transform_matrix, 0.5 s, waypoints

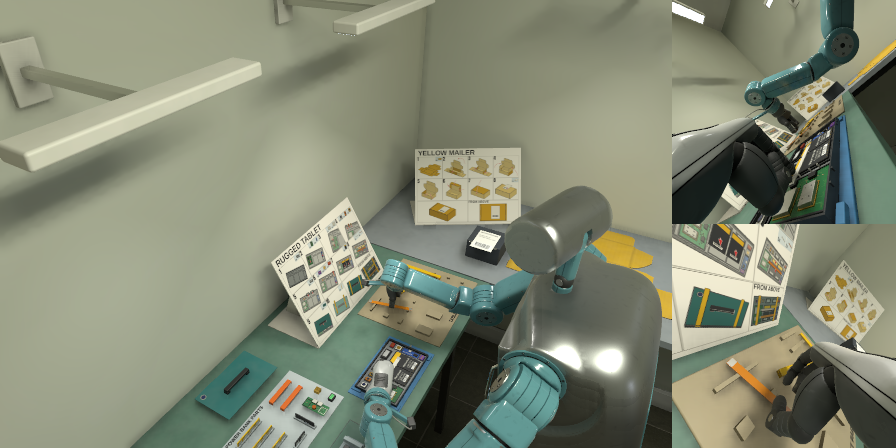R 547 -219 30, 0 0 -100, 25 -97 0, 9, tips 17 29 106, 18 64 108, 7 43 74. L 432 60 28, 28 -58 -77, -33 69 -64, 0, tips 21 -44 80, 17 -48 125, 6 -43 74. Base. Camera 14 922 1145, 46 -70 -55, -84 -54 -2
right matrix: 0.968 0.251 -0.002 0.547 0.251 -0.968 0.004 -0.219 -0.001 -0.004 -1.000 0.030; gripper: 0.009; thumb: 0.017 0.029 0.106; index: 0.018 0.064 0.108; middle: 0.007 0.043 0.074
left matrix: -0.903 -0.329 0.275 0.432 -0.429 0.694 -0.578 0.060 -0.001 -0.640 -0.768 0.028; gripper: 0.000; thumb: 0.021 -0.044 0.080; index: 0.017 -0.048 0.125; middle: 0.006 -0.043 0.074
base: 0.000 0.000 0.000

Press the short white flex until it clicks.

right matrix: 0.966 0.257 -0.001 0.547 0.257 -0.966 0.003 -0.219 0.000 -0.003 -1.000 0.031; index: 0.018 0.064 0.107
left matrix: -0.906 -0.355 0.232 0.433 -0.424 0.757 -0.497 0.062 0.001 -0.548 -0.836 0.052; thumb: 0.021 -0.044 0.081
